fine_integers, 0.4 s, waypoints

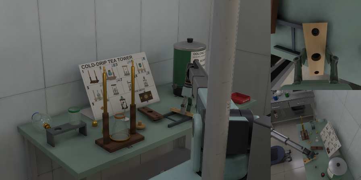R 718 -575 26, -3 23 -97, 24 -94 -23, 56. Base. Camera -512 799 791, 72 -60 -33, -64 -77 0
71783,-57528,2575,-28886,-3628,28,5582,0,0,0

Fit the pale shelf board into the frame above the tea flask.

71861,-56498,5597,-28875,-3951,26,4592,-1,2,1
